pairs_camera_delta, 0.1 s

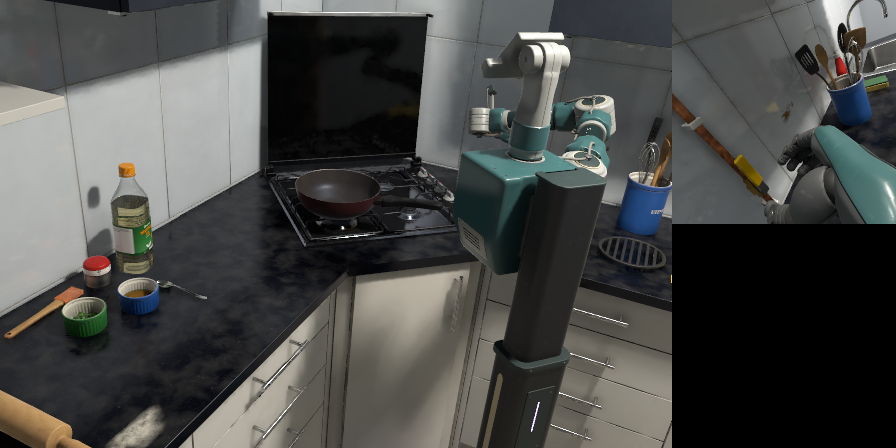R 565 -297 2035, 21 0 98, 97 15 -21, 44, tips 14 17 124, 21 76 125, 4 77 125, -13 77 121, -28 79 109. Base. Camera 1751, 6 -89 -45

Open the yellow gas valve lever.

position x=-9 y=+4 z=-13 rotation rx=-0.2 ry=+0.1 rz=+0.1 grip=-1 thumb thumb_x=+0 thumb_y=+1 thumb_z=+0 index index_x=+0 index_y=-1 index_z=+0 middle middle_x=+0 middle_y=+0 middle_z=+0 ring ring_x=+0 ring_y=+0 ring_z=+0 little little_x=+0 little_y=+0 little_z=+0 | base forward=+0 left=+0 turn_left=+0.0
